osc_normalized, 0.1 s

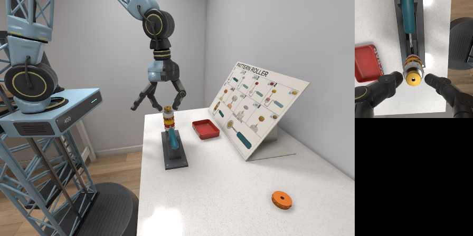R 566 -2 156, 0 0 -100, -100 -7 0, 38, tips 0 -32 176, 30 125 157, 0 30 179, -30 124 158. Base. Camera 649 -580 404, -7 88 -47, 100 5 -6

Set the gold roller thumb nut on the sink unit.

[-0.002, -0.002, 0.000, 0.001, -0.001, -0.008, 0.62, 0.000, 0.013, 0.000, 0.000, 0.000, 0.000, 0.000, -0.013, 0.000, 0.000, 0.000, 0.000, 0.000, 0.000, 0.000]
